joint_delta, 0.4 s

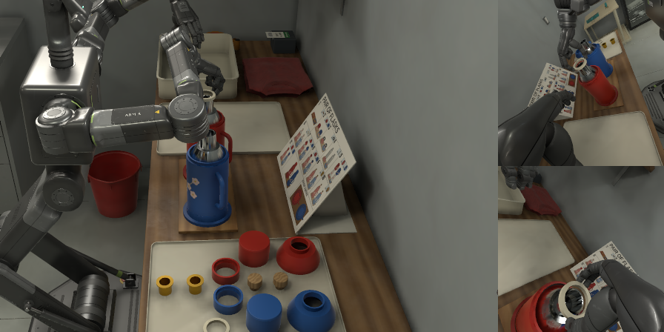R joints 98 6 -74 104 65 -90 65, 397 120 323, 1 1 -100, 87 50 1, 59, tips 15 8 124, 24 82 126, 6 82 125, -10 43 56, -22 42 51. L joints 148 89 -115 101 126 -94 -42, 325 406 371, 0 0 -100, -42 91 0, 96, tips 15 30 112, 21 -123 113, 4 -123 114, -12 -124 110, -29 -119 90. Torso joints 315. Base. Camera 341 -1527 1181, 10 82 -57, 99 -10 4

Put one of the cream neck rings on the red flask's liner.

R456509464525450524518485t500513499i500495500m500494499r500499500l501500500 Lt500501500i500500500m500500500r500500500l500499499 B500500500
